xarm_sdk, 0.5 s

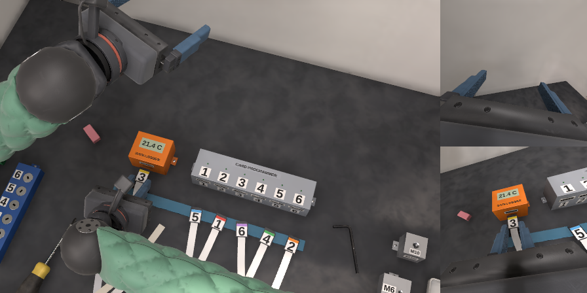R 779 54 887, 77 7 -64, 8 -100 0, 23. L 937 21 1240, 92 -24 -30, -27 -96 -9, 110. Camera 544 -217 1781, 38 15 -91, 37 -93 0
right.set_servo_cartesian([778.6, 54.2, 887.2, -179.8, -50.3, 4.7])
right.set_gripper_position(176)
left.set_servo_cartesian([936.9, 20.8, 1240.0, -162.5, -71.8, -32.7])
left.set_gripper_position(850)

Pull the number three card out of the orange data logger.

right.set_servo_cartesian([781.2, 54.3, 868.6, -179.7, -35.4, 4.6])
right.set_gripper_position(99)
left.set_servo_cartesian([937.2, 21.2, 1239.7, -162.4, -71.8, -32.8])
